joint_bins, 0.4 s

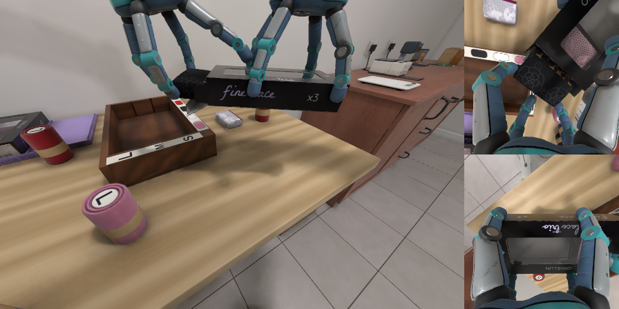R joints 101 41 -86 103 104 -76 35, 414 -67 159, -2 5 -100, 71 71 3, 126, tips 0 -72 122, 72 0 123, 0 73 122, -73 0 122. L joints 94 49 -80 114 -85 72 -9, 407 88 161, 7 -17 -98, -5 -99 17, 106, tips 0 98 105, 55 0 122, 0 -22 123, -36 0 124. Torso joints 412. Base. Camera 163 3 216, 78 3 -62, 4 -100 0

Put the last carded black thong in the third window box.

128 128 128 128 128 128 128 238 128 128 128 128 128 128 127 128 128 128 128 128 129 121 127 124 126 128 131 215 128 128 128 128 128 128 128 128 128 128 128 128 128 128 128 128
